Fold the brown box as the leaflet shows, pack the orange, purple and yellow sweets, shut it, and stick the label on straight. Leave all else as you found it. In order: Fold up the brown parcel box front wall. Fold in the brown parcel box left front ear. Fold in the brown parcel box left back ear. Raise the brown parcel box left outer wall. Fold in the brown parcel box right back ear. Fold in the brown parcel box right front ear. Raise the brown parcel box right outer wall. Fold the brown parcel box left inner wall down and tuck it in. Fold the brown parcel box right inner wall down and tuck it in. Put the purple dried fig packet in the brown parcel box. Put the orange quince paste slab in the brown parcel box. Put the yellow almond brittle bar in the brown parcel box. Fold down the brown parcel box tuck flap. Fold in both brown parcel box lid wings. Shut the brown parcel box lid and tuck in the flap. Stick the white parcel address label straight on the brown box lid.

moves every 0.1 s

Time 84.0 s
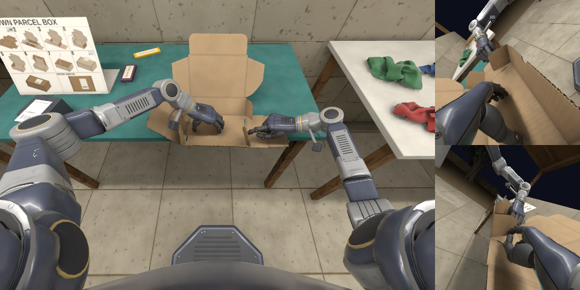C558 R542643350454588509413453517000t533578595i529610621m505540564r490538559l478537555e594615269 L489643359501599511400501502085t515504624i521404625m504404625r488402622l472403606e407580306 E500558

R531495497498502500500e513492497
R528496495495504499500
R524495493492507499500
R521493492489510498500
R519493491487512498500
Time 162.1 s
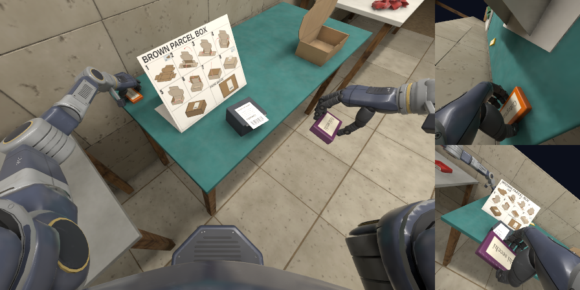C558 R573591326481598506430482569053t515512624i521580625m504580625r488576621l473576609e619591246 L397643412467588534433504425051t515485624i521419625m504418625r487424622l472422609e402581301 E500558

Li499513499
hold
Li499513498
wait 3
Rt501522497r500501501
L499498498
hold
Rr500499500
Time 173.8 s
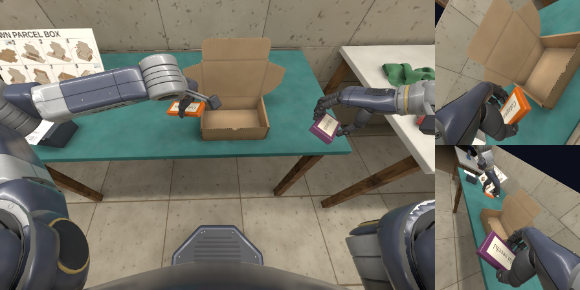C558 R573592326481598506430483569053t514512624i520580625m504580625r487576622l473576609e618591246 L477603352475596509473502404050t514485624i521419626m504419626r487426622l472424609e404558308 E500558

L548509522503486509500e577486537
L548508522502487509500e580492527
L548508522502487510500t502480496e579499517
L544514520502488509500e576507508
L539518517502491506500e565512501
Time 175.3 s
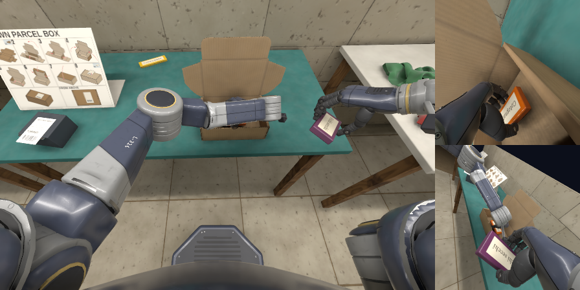C558 R573591326481598506430482569053t515512624i521580625m504580625r488576622l473576609e618591246 L514640370453588502503504400050t515485624i521419626m504419626r487426622l472424609e467574316 E500558

L499505499t501492499i500505500m500503500
Lt500501500i500499500m500499500
Lt500502500i500498500m500498500r500498500l500498500
Lt499503500i500497500m500497500r500496500l500496500
Lt500503500i500496500m500496500r500495500l500495500
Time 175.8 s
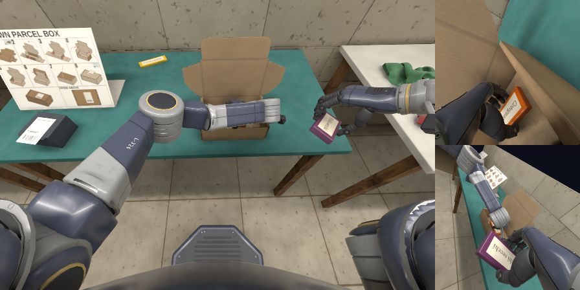C558 R573591326481598506430482569053t515512624i521580625m504580625r488576622l473576609e618591246 L514642370453588503503505400055t515487624i521417626m504417626r487424622l472422609e468575316 E500558

Lt500508500i500494500m500494500r500487500l500488500
Lt500506500i500497500m500497500r500489500
hold
Lm500500499
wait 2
Rt502522497m500492498
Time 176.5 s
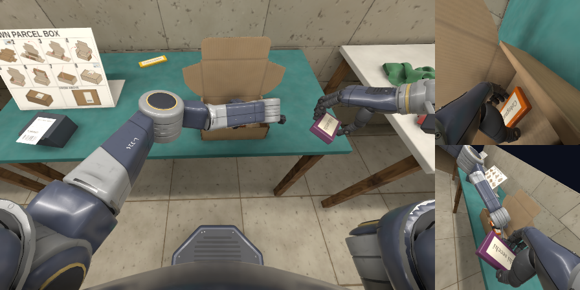C558 R573591326481598506430482569053t515512624i521580625m504580625r488576622l473576609e618591246 L514642370453588503503505400067t515494624i521412626m504412625r487412622l472411609e468575316 E500558

hold
L498500499
hold
L498500499
hold
hold
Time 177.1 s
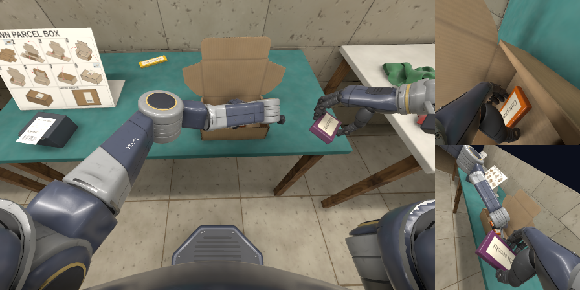C558 R573591326481598506430482569053t515512624i521580625m504580625r488576622l473576609e618591246 L514642370453588503503505400067t515494624i521413626m504412625r487412622l472411609e467575316 E500558

L499490499e501491502
L499480499e497488503
L499471499e496486504
L498467498e497484505
L497463498
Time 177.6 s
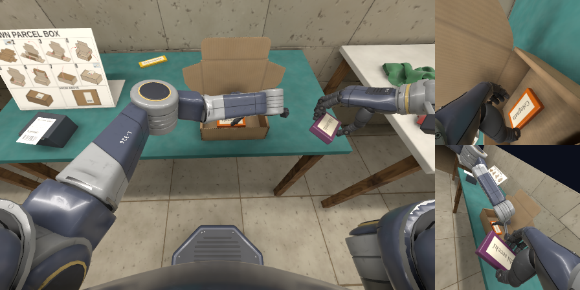C558 R573592326481598506430482569053t515512624i521580625m504580625r488576622l473576609e618591246 L514631370453588503503505400067t515494624i521413626m504412625r487412622l472411609e465568318 E500558

L494463497
L487465494
L479467490
L470468487500501500500e467481506
L463469484499502499500e457482504
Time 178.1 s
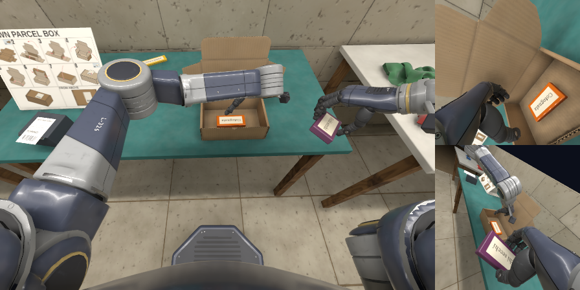C558 R573591326481598506430482569053t515512624i521580625m504580625r488576622l473576609e618590246 L505612367453588503502505400067t515494624i521413626m504412625r487412622l472411609e453558321 E500558

L458475480499505496500e445487500
L455481478499509493500e434491494
L453487476498513491500e425495485
L452489476497514490500e424500476
L451490475497515490500e424506465
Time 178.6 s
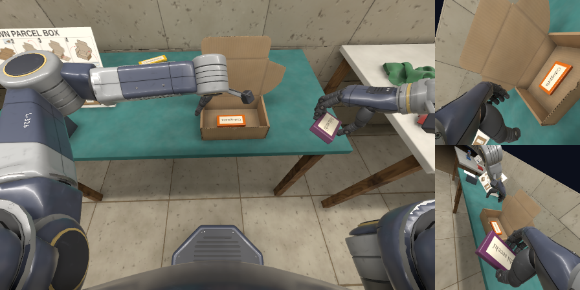C558 R573591326481598506430482569053t515512624i521580625m504580625r488576622l473576609e618590246 L485603357464593508487504401067t515494624i521413626m504412625r487412622l472411609e416554315 E500558

L452491475498515489500e424509454
L452491475498515489500e428512441
L452490475497515490500e437517432
L452490476497515490500e447520424
L452490477498514489500e460523419
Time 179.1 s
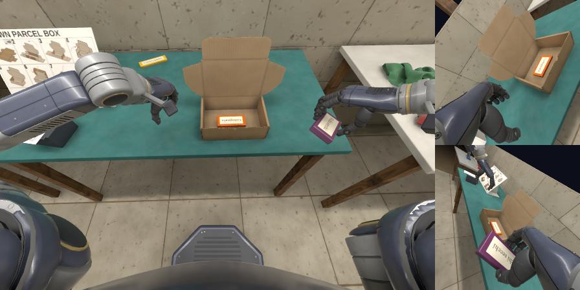C558 R573591326481598506430482569053t515512624i521580625m504580625r488576622l473576609e619591246 L460599343486598511460505409067t515494624i521413626m504412625r487412622l472411609e381562282 E500558

L452490477498514489500e473525420
L451491476498515489500e488527428
L451491477498515489500e497529438
L453491478498514490500e503526453
L460493481498513491500e505519470
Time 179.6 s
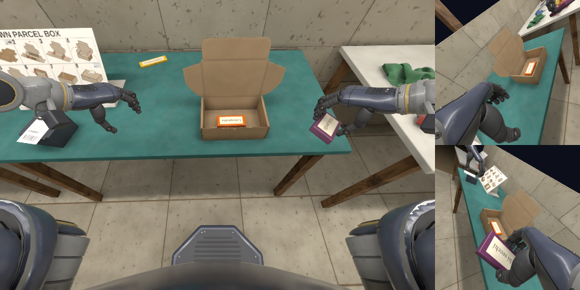C558 R573592326481598506430482569053t515512624i521580625m504580625r488576622l473576609e619591247 L433593330511599509437514424067t515494624i521413626m504412625r487412622l472411609e374577245 E500558

L470494485498510493500
L483497491499506497500
L494500496499502499500
hold
hold
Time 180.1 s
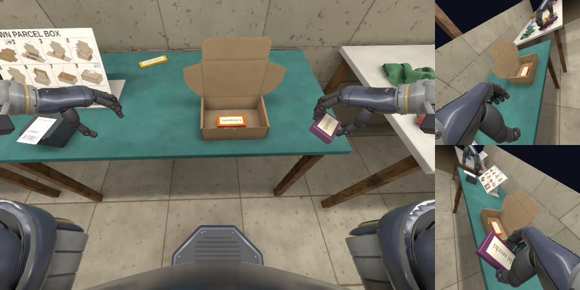C558 R573592326481598506430482569053t515512624i521580625m504580625r488576622l473576609e619591247 L424592326519598507431518430067t515494624i521413626m504412625r487412622l472411609e376580240 E500558

hold
hold
L500500500
hold
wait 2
R489502507500504498500
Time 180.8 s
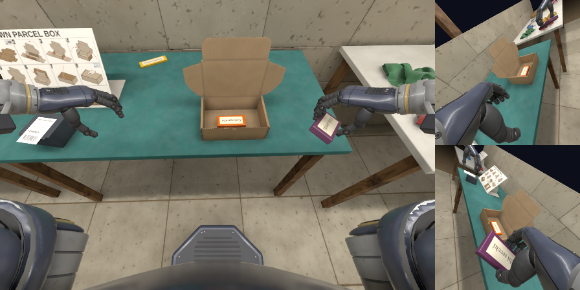C558 R573592326481598506430482569053t515512624i521580625m504580625r488576622l473576609e619591247 L424592326518598506431518430067t515494624i521413626m504412625r487412622l472411609e375580240 E500558

R478506516500509496500
R468510524500514494500 L500500499
R462512529500517493500
R458512532500518492500
R458512532500518492500e495478556
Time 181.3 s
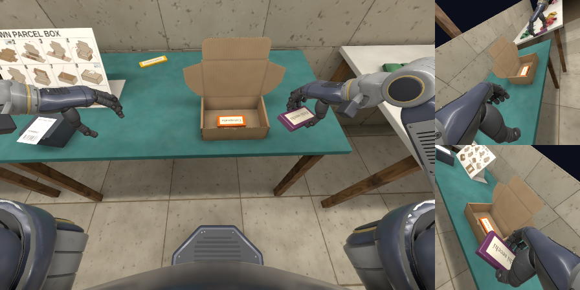C558 R557598340495600507448491585053t515512624i521580625m504580625r488576622l473576609e619586263 L425592326518598506431518430067t515494624i521413626m504412625r487412622l472411609e376580240 E500558

R458512532500518492500e486479562
R458512532501518493500e475480565
R458512532501518493500
R458512532501518492500
R459512532501517492500
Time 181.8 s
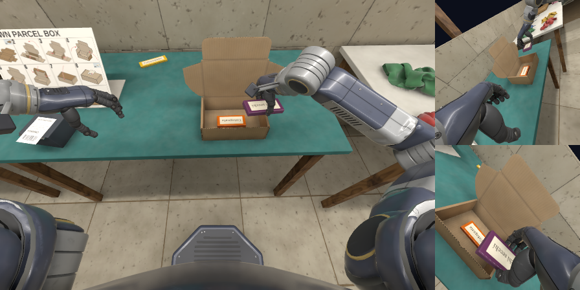C558 R537604355509599506475497597053t516512624i521580625m504580625r488576622l473576609e604576297 L425592326518598506431518430067t515494624i521413626m504412625r487412622l472411609e376580240 E500558

R461514530501516493500
R465520525500512495500e451496534
R469526519500508497500e460502522
R477532512501504498500e472510511
R484536506e481515504
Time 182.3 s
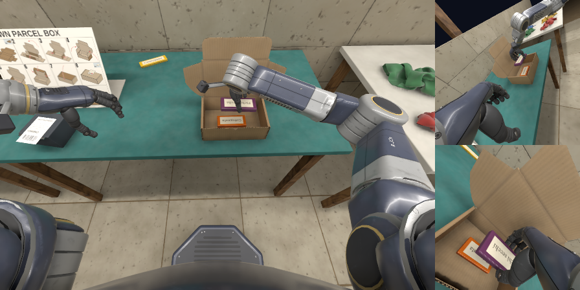C558 R518616369520598502497499600053t516512624i521580625m504580625r488576622l473576609e581575313 L425592326519598506431518430067t515494624i521413626m504412625r487412622l472411609e376580240 E500558

R492537503e490517499
R497535501e494517497
R499529499e497514496
R500523499e499511496
R501515499
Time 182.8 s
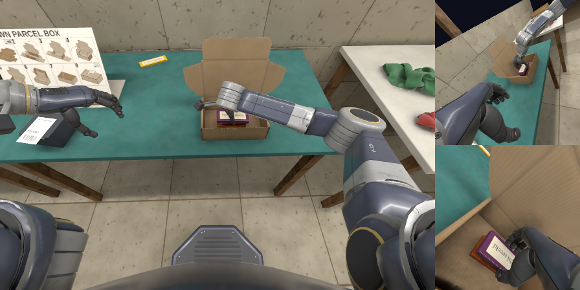C558 R514634370521598502497498600053t516512624i521580625m504580625r488576622l473576609e578583312 L425592326519598506431518430067t515494624i521413626m504412625r487412622l472411609e376580240 E500558

R501510499t500517498i499491499m500494499
Rt500506500i500497500m500498500
Rt500499500i500501500m500501500r500501500l500501500
R502500499t500498500i500502500m500502500r500503500l500503500
Rt500497500i500503500m500503500r500504500l500504500
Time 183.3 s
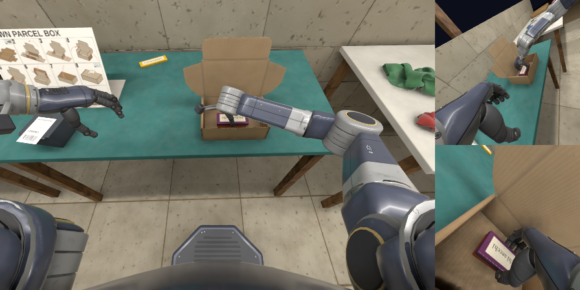C558 R514638371521598503497498600057t516510624i521582626m504582625r488576622l473577609e578585311 L425592326519598506431518430067t515494624i521413626m504412625r487412622l472411609e376580240 E500558

Rt500496500i500504500m500504500r500506500l500505500
Rt500494500i500507500m500506500r500513500l500512499
Rt500496500i500505500r500510500
hold
Rt499500500l500502500
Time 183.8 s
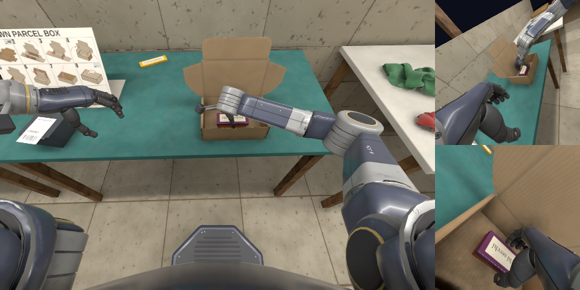C558 R515638371521598502497498600068t516505624i521588626m504588625r488589622l473590608e578585311 L425592326519598506431518430067t515494624i521413626m504412625r487412622l472411609e376580240 E500558

hold
hold
R500490499
R500480499
R501471499
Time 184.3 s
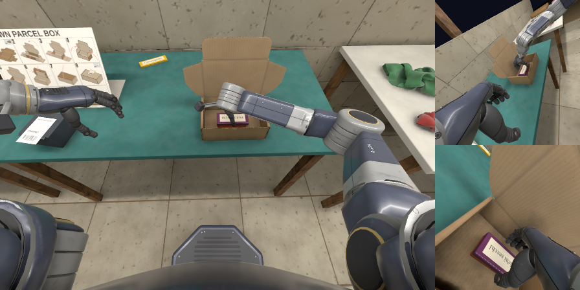C558 R514635370521598502497498600069t515505624i521588626m504588625r488589622l473591609e578583312 L425592326519598506431518430067t515494624i521413626m504412625r487412622l472411609e376580240 E500558

R503466498e503483505
R508464496e506481504
R514464494e512484500
R523466490e519487495
R532468487e528488489
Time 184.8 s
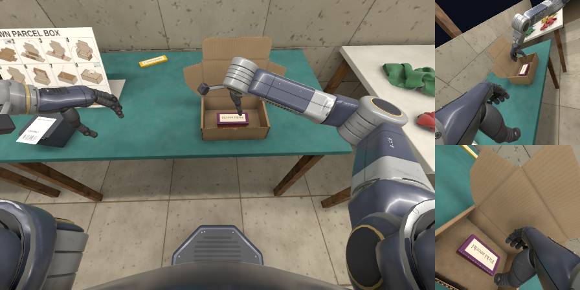C558 R519617369521598503497498600069t515505624i521588626m504588625r488589622l473591609e584575312 L425592326519598506431518430067t515494624i521413626m504412625r487412622l472411609e376580240 E500558

R536472483500497502500e535492482
R537476479500493503500e540497474
R537481475500488505500e544503464
R537486471500485506500e545509454
R537489470500484507500e541513447
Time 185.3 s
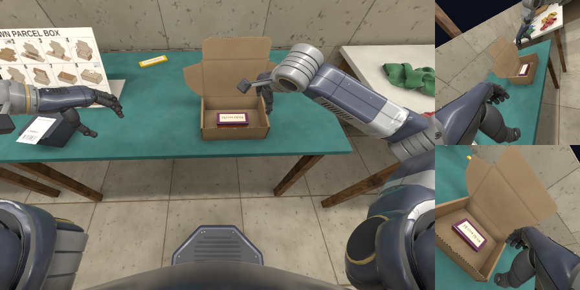C558 R537604358514599506484497599069t515505624i521588626m504588625r488589622l473591609e607574295 L425592326519598506431518430067t515494624i521413626m504412625r487412622l472411609e376580240 E500558

R536489470500483508500e535514442
R535489470500483508500
R535489470500483507500
R536489471500483507500
R536489471499483508500
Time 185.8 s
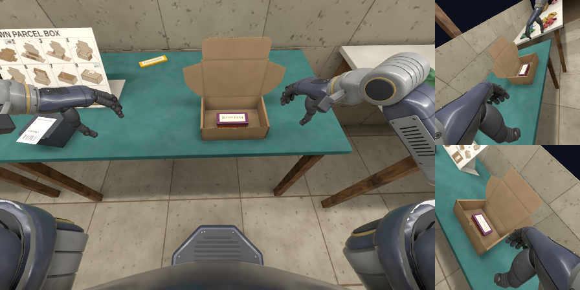C558 R558597341497600509452490587069t515505624i521588626m504588625r488589622l473591609e620583263 L425592326519598506431518430067t515494624i521413626m504412625r487412622l472411609e376580240 E500558

R536489471499483508500
R534489472500483507500
R529491476500486506500
R523493481499489505500
R513496489499493503500
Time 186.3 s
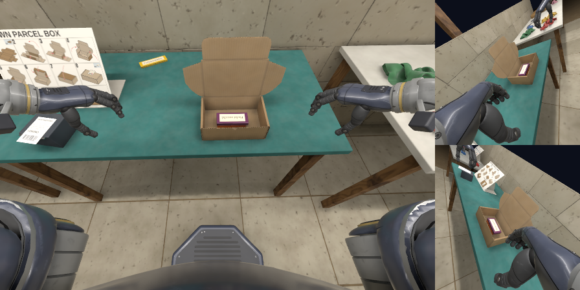C558 R574592328482598507431482571069t515505624i521588626m504588625r488589622l473591609e619590247 L425592326519598506431518430067t515494624i521413626m504412625r487412622l472411609e375580241 E500558

hold
hold
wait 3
R500500499
hold
hold
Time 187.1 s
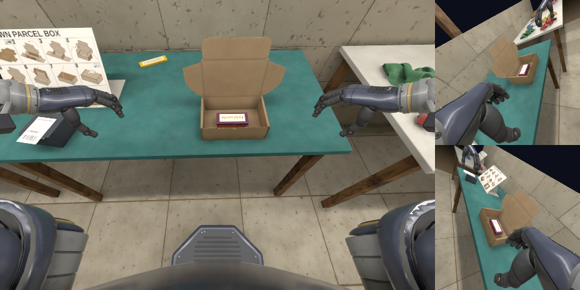C558 R575592327481598506430482569069t515505624i521588626m504588625r488589622l473591609e619590247 L425592326518598506431518430067t515494624i521413626m504412625r487412622l472411609e375580240 E500558

R500500499 B503502497
B510508488
B520517476
B531525465
B540531455
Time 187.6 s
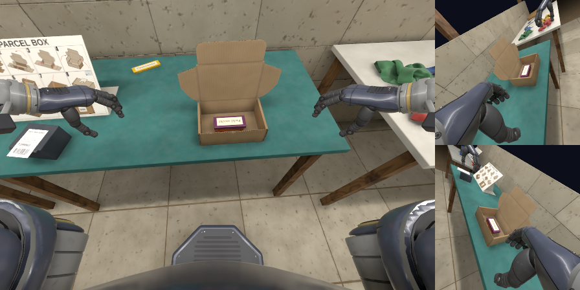C558 R575592327481598507430482569069t515505624i521588626m504588625r488589622l473591609e618590248 L424591327518598507431518430067t515494624i521413626m504412625r487412622l472411609e374580242 E500558

B546535449
B548537445
R501500500 B548537445
B545534449
B539530455
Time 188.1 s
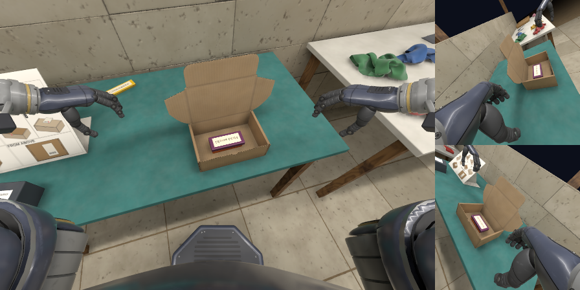C558 R575592327482598506430482569069t515505624i521588626m504588625r488589622l473591609e618590247 L425592326519598506431518430067t515494624i521413626m504412625r487412622l472411609e374580245 E500558

B531524464
B521517475
B510508488
hold
R502500497500500500500
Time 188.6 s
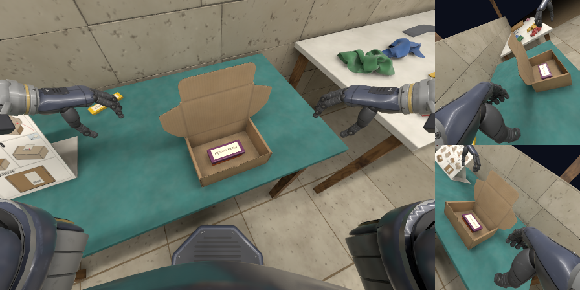C559 R575592326482598506430482569069t515505624i521588626m504588625r488589622l473591609e620590245 L425592325519598506431518430067t515494624i521413626m504412625r487412622l472411609e376580239 E500558

R501500499
hold
hold
hold
hold
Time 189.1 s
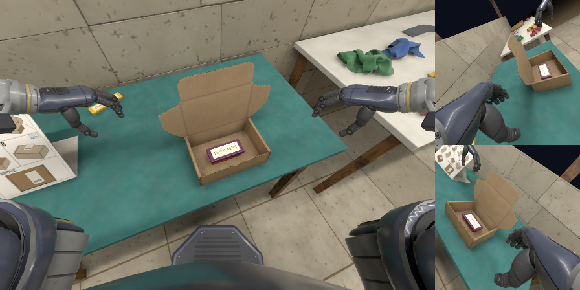C558 R575592327482598506430483569069t515505624i521588626m504588625r488589622l473591609e619590247 L425592326519598506431518430067t515494624i521413626m504412625r487412622l472411609e376580240 E500558

hold
hold
L495502507499495500500t500501500i500498499m500499500r500499500l500498499
L489505515499490501500
L484508521499486501500
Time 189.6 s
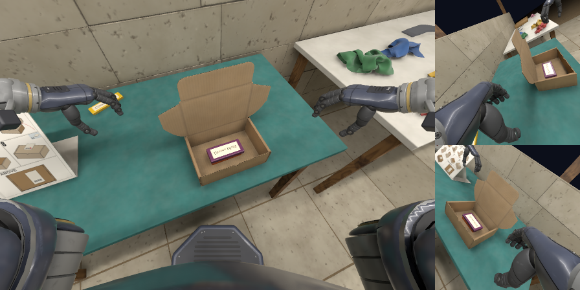C558 R575592327482598506430483569069t515505624i521588626m504588625r488589622l473591609e619590247 L422593329518598507436516425068t515495624i521411625m504411625r487411622l473412609e375580241 E500558

L481509525498483501500t500501500l500497499
L480510527498481501500e497492508
L480510528498480501500e497490509
L480510528498481502500
L480510528498481502500
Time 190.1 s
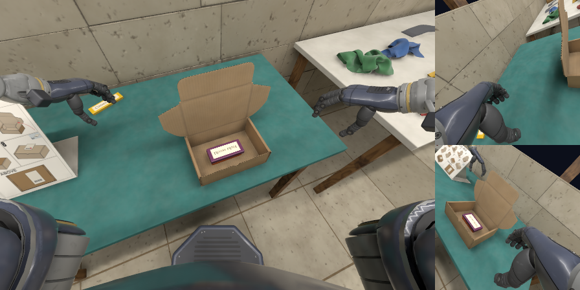C558 R575592327482598506430483569069t515505624i521588626m504588625r488589622l473591609e619590247 L411599345513599507465511407069t515495624i521411625m504411625r487411622l473410609e374576247 E500558

L480510528498481501500
L480510527499481501500
L480510527499481502500e499490518
L480509528498480502500
L480509528498480501500
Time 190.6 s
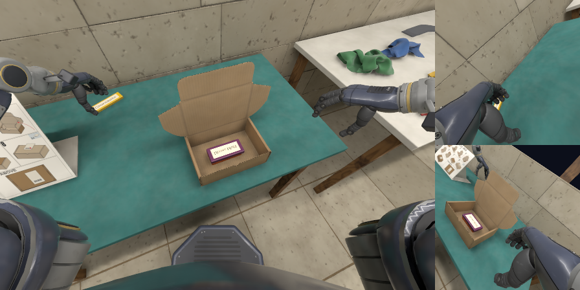C558 R575592327482598506430483569069t515505624i521588626m504588625r488589622l473591609e619590247 L400604360509599507500507400069t515495624i521411625m504411625r487411622l473410609e374571257 E500558

L480510528498481501500
L480510528498481502500
L480510528498481502500
L480510528498481502500e509493530
L480510528498481502500e511492531
